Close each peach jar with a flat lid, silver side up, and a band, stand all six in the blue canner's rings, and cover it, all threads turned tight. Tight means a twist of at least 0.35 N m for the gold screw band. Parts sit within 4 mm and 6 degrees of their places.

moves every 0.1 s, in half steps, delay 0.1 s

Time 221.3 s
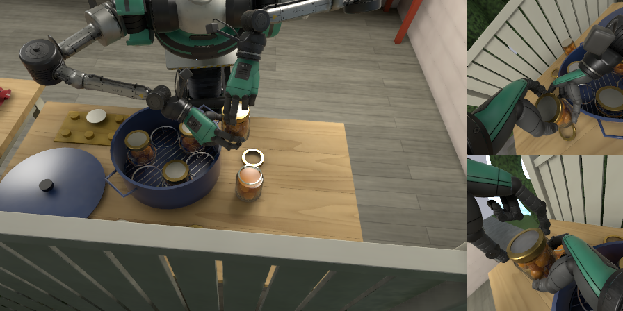C554 R506673402578553533538500408071t514504624i523591625m506591625r490540559l479540554e376641431 L506653402501600500544500590066t514493625i524412626m506412625r490457556l478458551e592610465

L499494501500606503500
Rr500501498l500501498 L499496501500606503500t502464494m500520496e496540472
L499494501499606501500
L499494501499606501500t503463493
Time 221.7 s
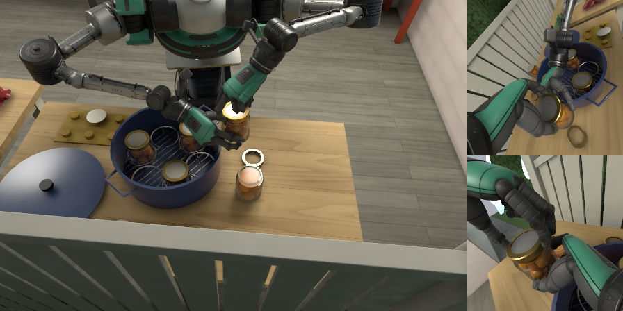C554 R506674402578553532538500408071t514504624i523591625m506591625r490541557l478542552e376641431 L507654402500600501593499537066t514493625i524413626m506412625r490457556l478458551e592618460

Rr499502499 L497494503499606501500e454522435
R500498503 L497494503500606503500t504458491i498519498m500522495
L494494503500606503500t503457490i498520498e433510432
L494496503501606501500e423506433
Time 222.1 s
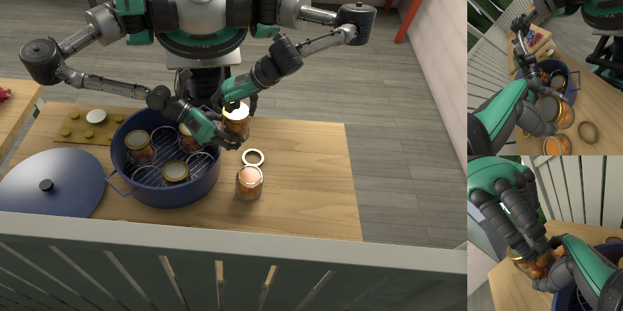C554 R505673402578553532538500408071t515504624i523591625m505590625r490543556l478542551e376641431 L507654402500600500594500465066t516494625i524413626m506413625r490457556l478458551e581623447

L496494504500606500500i498519498e419500440
L496492504500606500500t501458491i498518498m500520495e418494450
L496494507500600500500t501460492i498517498e424492459
L495496506500594500500t501462493i498516499m500518496e430450478
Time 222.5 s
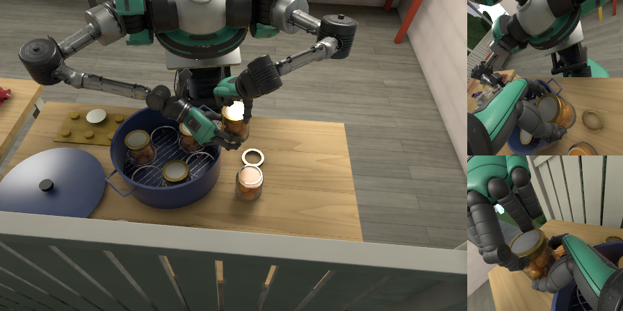C554 R506673402578553533538500408071t515504624i523591625m505590625r490543556l478542551e376641431 L507654401500600499546499411066t516494624i523414626m506413625r490457556l478458551e566622437

L496496504501582499500t500464494i498515499m500517496e433408498
L499492504501566499500t498466495i499513500m500516497e438398513
L502492507501544499500t494467495m501514497e457434511
L503496506501522499500t490466494i500514499e479472505
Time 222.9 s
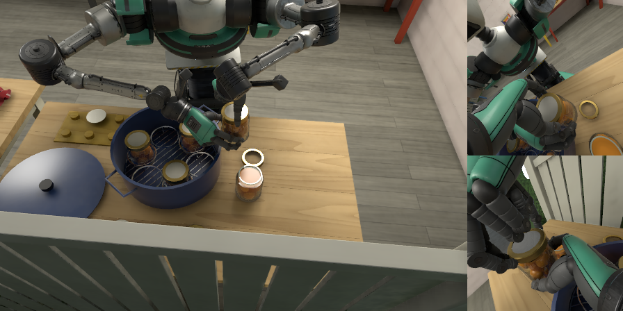C554 R505673402578553532538500407072t517503624i522590625m505590625r490543556l478542551e376642431 L506654401499600500496500400065t523495624i522413626m505415625r490457556l478458551e555607438

Rm501478496 Lt488463493i500515499m502515497
Lt487460492i500517499m502516496
L500496506t486460492
Rt501551488i500476499 L500496506500514497500t486461492i501516499e486484503
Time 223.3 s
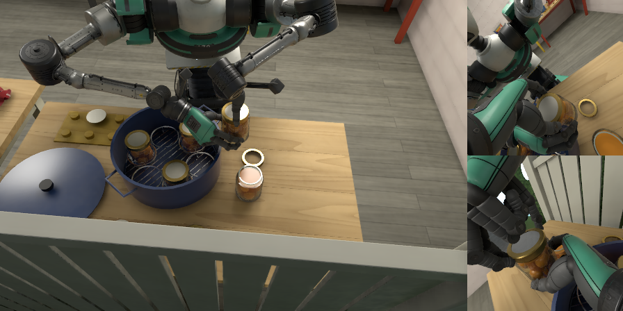C554 R506674402579553531537500407072t517503625i523590625m505590625r490543556l478542551e376642432 L506654401499600500492500400065t523494624i522413626m506415625r490457556l478458551e554606438

L500496506500528497500t485461492e473470508
L500494506500528497500e475474507
L500494506500518497500t483461492
hold
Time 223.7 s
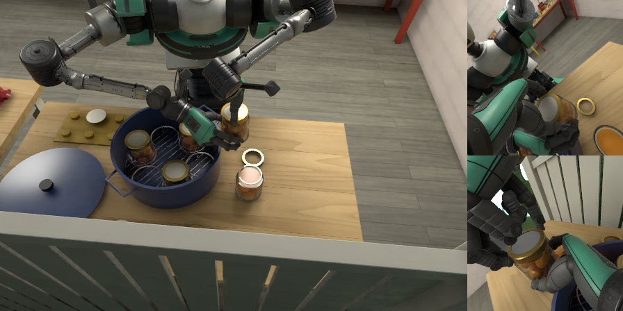C554 R505673401579553530536499407072t517503625i523590625m506590625r490543556l478542551e376642432 L506654401499600500481500402065t523494624i523414626m506415625r490457556l478458551e551602439

Lt481462492i501515499
Rt500550489i500477499m500479497
Rt499524498i500489500m500490499 Lt481463492i501514499m503515497
Rt501500500i499500500m500500501
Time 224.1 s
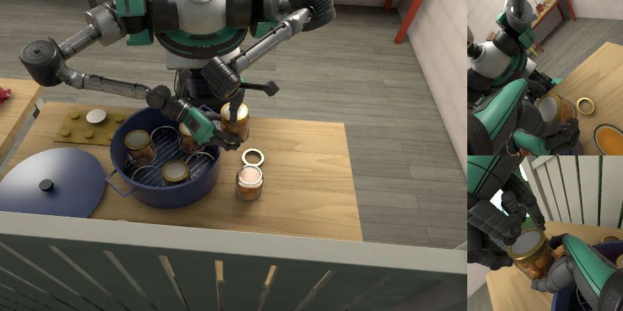C554 R505673401579553530536499407072t516503625i523590625m505590625r490543556l478542551e376642432 L506654401499600500481499402065t521495624i524414626m506414625r490457556l478458551e551602439

Rt500499500i500501500m500501500
Rt501500500i500503500m500502500
Rt500501500i500504500m500502500 Lt503467495i498511499m499519496
Rt501500500i500504500m500503500 Lt510470497i497509499
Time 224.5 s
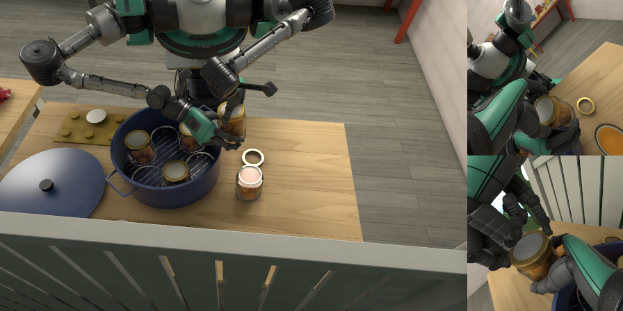C554 R506673402579553532537500407078t517498624i523592625m505591625r490543556l478542551e376641431 L506654401499600500479500402063t498491622i526416626m510411626r490457556l478458551e551602439

Rt499493499i500509500m501508500r500499502l500500502 Lt513473499i497508500m498516497
Rt499493500m501508500r500498507l501498505 Lt513475499i497507500
R500500503500500500500t498496500i501504500m501504500r500498504l501497505 Li497508500
R500500503t499502501i501498500r501497504l501498505 Lt507467495i497513499m499520496
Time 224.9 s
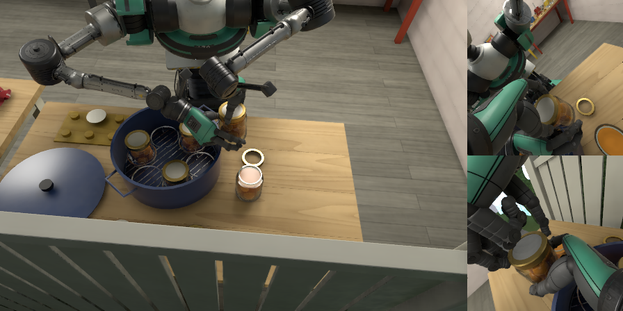C554 R506673402578553532538500408094t516491624i523601625m506599625r490541560l478541554e376641431 L506654402500600500478500402065t509493624i525414626m508411626r490457556l478458551e551602439

Ri501497500m500498500r500498503l500500503 Lt506456490i497519498m498524494
Rt500503500i500498500m500499500r500499503l500500503 Lt506453488i497521497m498526493
Rt500502500r500500502 Lt507452487i497522497m498527493
Rr500500502
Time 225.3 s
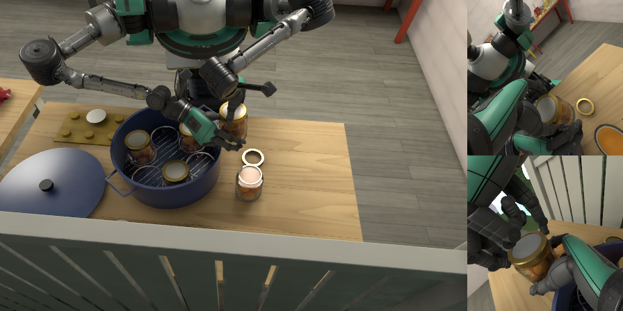C554 R506673402578553532538500408088t515495624i524598625m506598625r490539564l478540558e376641431 L506654402500600500478500402065t511493624i525414626m507412625r490457556l478458551e551602439

R493496499r500500502 Lt507456489i497520498m499525494
R484496496r500501501 Lt505461492i497517498m500521495
R467492491500498500500r500501501l500500501 Lt504468495i497514499m500518497
R447490489500496503500 Lt503475497i498511500m501515498
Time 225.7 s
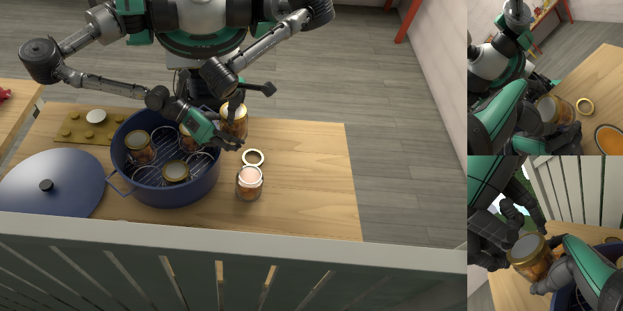C554 R504673401578553532538500408088t515495624i524598626m506598625r490540565l478539559e374639433 L506654402500600500478500402065t514493624i524413625m507411625r490457556l478458551e551602439

R433486492497490506500 L499490501500498500500t502479498i498509500m501512498
R429488502495484509500 L494488500500492500500t501482499i498507500m501511498
R425488512495478511500 L490486499500486500500t501477498i498511500m500514498e492494500
R412494527491468516500 L477486495500470500500t502465494i498516499m500520496e491504495
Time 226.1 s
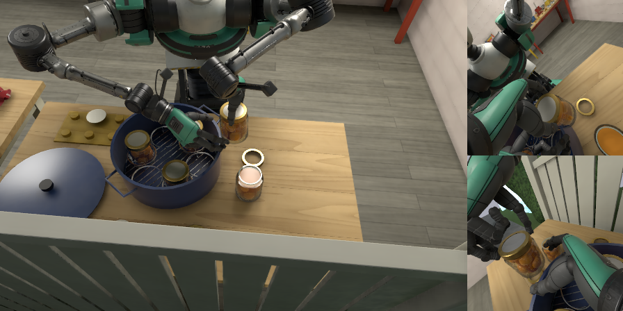C554 R490671400573557537545500411087t515495624i524598626m506598625r490540566l478539560e366635442 L506653401500600500481500402066t515494625i524413626m507411625r490457556l478458551e550602439

R400494543487458520500 L464486488500452500500t503453488i498522498m499525494e497520489
R391498552482450522500 L451488485500434500500t504452487i498523497m499526493e502534483
R390500553481448523500 L443490479500420500500t504452487e511546480
R389504555480448522500 L440492479500412500500e521540487
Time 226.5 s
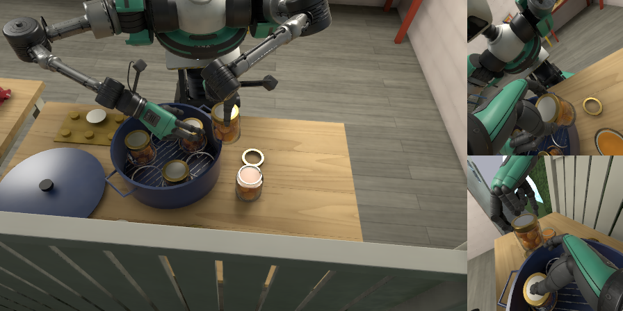C554 R469671408552571548568499427087t515495624i524598626m506598625r490540566l478539560e358637455 L498652398500600500518500402065t515492625i524413626m506412625r490457556l478458551e550608436

R387500556477448519500 L441494478500410500500t503456489i497521498m500525494e524530495
R387504559475448518500 L447506483500410500500t502462492i498518499m501521496e540538499
R386504558474448516500 L454514485499410501500t501469495i498514499m501517497e554542504
R387502556474448514500 L469528490499408501500t500475497i498511500m501514498e567528516
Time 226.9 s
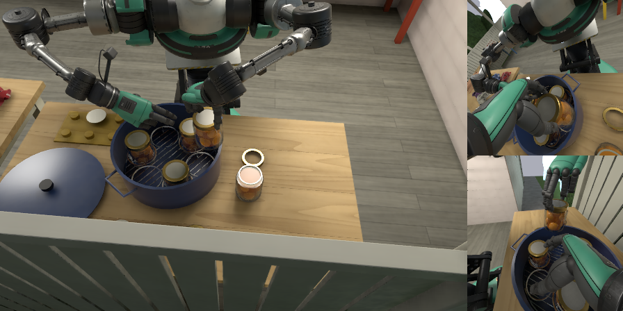C554 R445673419525584548589499455087t515495624i524598626m506598625r490540566l478539560e353636469 L486654394501600501573500432065t515493625i524413626m506412625r490457556l478458551e557616435

R387504559473448511500 L480542495499410501500t500478498i498510500m501513498e570504530
R387510559472448509500 L490554499499410501500t500479498i498509500e569490537
R389516558471450508500 L493554499497412500500t501473496i498512499m500516497e558482538
R393532556470450505500 L496556502499424501500t502460492i498518498m500521495e542482531
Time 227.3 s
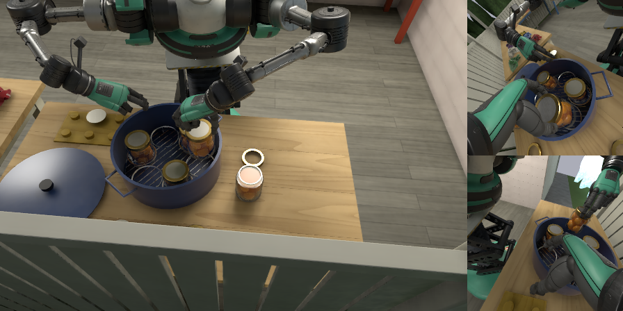C554 R421674429505594535599499489087t515495624i524598626m506598625r490540566l478539560e351637486 L482664392501600501599499489066t515494625i523413626m507412625r490457556l478458551e570616441

R398548553472450501500e506498582 L496548502497440503500t503452487i498523497m500526493e523474522
R404566550472450498500e510494578 L497534500497460500500t504452487e509476517
R410578547472450498500e512496569 L499518501497476500500t504451487e500484508
R421580541476454497500 L499506501t503453488e502492504
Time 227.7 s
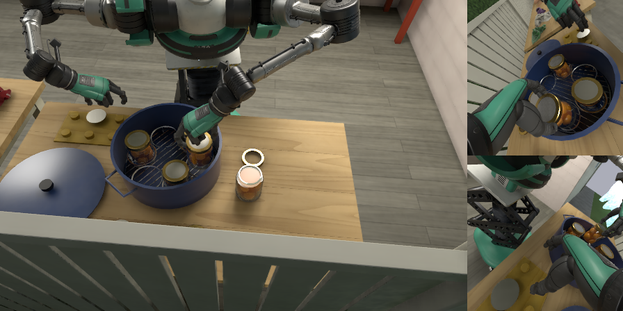C554 R401685439498599515597498523087t515495624i524598626m506598625r490540566l478539560e353637503 L482674392500600500596500527065t515493625i524413626m507412625r490457556l478458551e572612444

R433572533480462495500 L500498503t503458490i498520498m499522495
R453552524484472496500 Lt502465493i498516499m500519496
R471532517490482499500 Lt501472496i498512499m500515497
R485516508 Lt501477498i498509500m500513498
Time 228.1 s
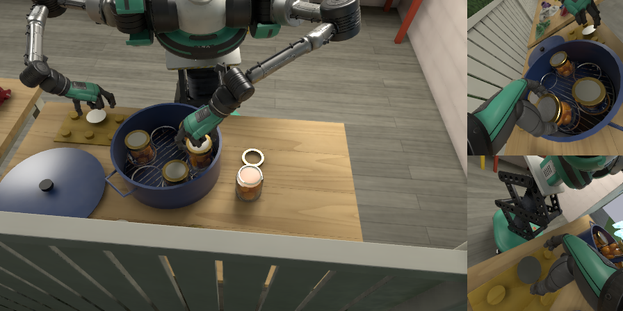C554 R389698444500600501589499546087t515495624i524598626m506598625r490540566l478539560e354637509 L482675392500600500596500529065t515493625i524413626m507412625r490457556l478458551e573612444

Lt501479498i498508500m500512498
R499500501500500500500 Lm500513498
Lt501470496i498513499m500516497
Lt503457490i498520498m500523495l501500501
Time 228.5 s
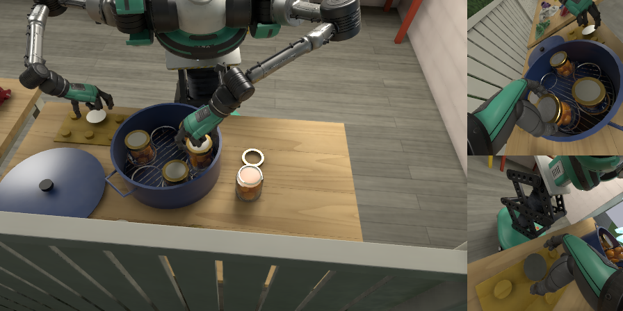C554 R388700444500600500588500547087t515495624i524598626m506598625r490540566l478539560e354636509 L482676392500600500596500529066t515494624i523413626m507412625r490457556l478458551e573612444

Lt504452487i498523497m500526493
Lt504451487
Lt503452488m500526494
Lt503456489i498521498m500524494l500500499
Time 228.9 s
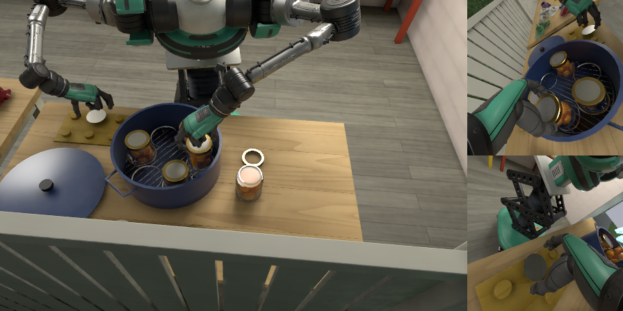C554 R388700444500600500588500547087t515495624i524598626m506598625r490540566l478539560e354636509 L482676392500600500596500529065t515493625i523413626m507412625r490457556l478458551e573612444

Lt502460492i498518499m500521496
Lt502468495i498514499m500517497
Lt501474497i498511500m500515498
R500506503 L499498504497500500500t501477498i498510500m500513498
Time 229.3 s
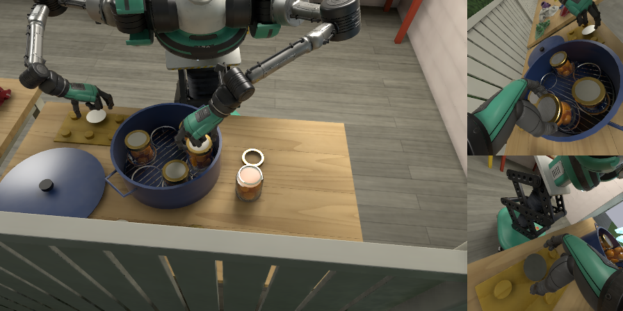C554 R388700444500600500588500547087t515495624i524598626m506598625r490540566l478539560e354636509 L482676392500600500596500529065t515493625i523413626m507412625r490457556l478458551e573612444

R500516503 L497502506496498499500i499509500
R497528503 L497512509494498497500t501472496i499512499m500516497
R497534503 L496518507494500497500t502459491i498519498m500522495l500500501
R497532503 L497524506t503452487i498523497m500526493
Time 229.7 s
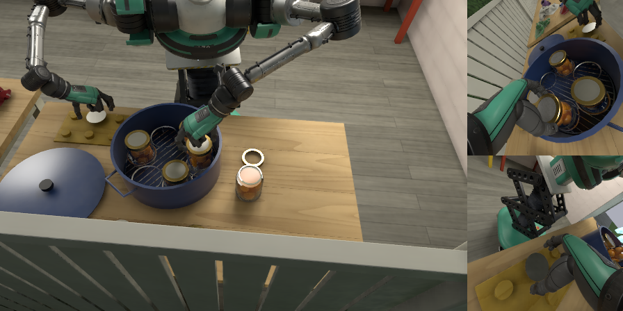C554 R388704445500600500588500547087t515495624i524598626m506598625r490540566l478539560e354636509 L481678393501600497596500530066t515493625i523413626m507412625r490457556l478458551e572611444

R499524501 L500524503t503452487
R500512503 L501522501
L500516503t503454488i498522498m500525494l501500500e496502496
R500498503e500504503 L500508503t502459491i498519498m500522495e496498496
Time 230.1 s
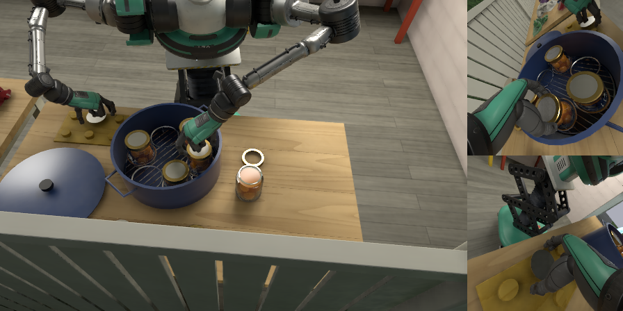C554 R387708445500600500588500547087t515495624i524598626m506598625r490540566l478539560e354636508 L481684393501600496596500529065t515492625i524413626m507412625r490457556l478458551e572613443

Re500506503 L499502501t502466494i498516499m500519496e497498497
Lt501473496i498512499m500515497e499500499
Lt500478498i498509500m500513498
Lt500480498i498508500m500512498
